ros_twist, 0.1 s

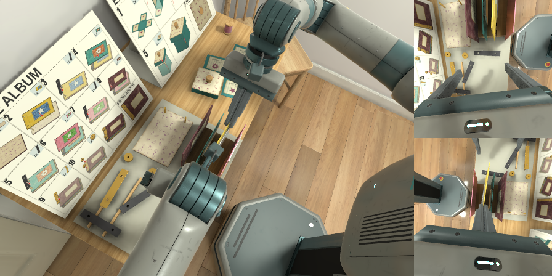R 476 -69 157, -3 34 -94, 100 1 -3, 1. L 496 154 113, 19 -13 -97, -97 -18 -16, 128. Base. Camera 433 277 732, 11 -42 -90, -86 -50 13

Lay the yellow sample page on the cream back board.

right_twist: {linear: {x: 0.017, y: 0.011, z: 0.162}, angular: {x: 0.29, y: 0.30, z: -0.45}}
right_gripper: {position: 0.000}
left_twist: {linear: {x: 0.007, y: -0.020, z: 0.085}, angular: {x: -0.21, y: -0.02, z: 0.67}}
left_gripper: {position: 0.128}
cmd_vel: {linear: {x: 0.000, y: 0.000}, angular: {z: 0.00}}
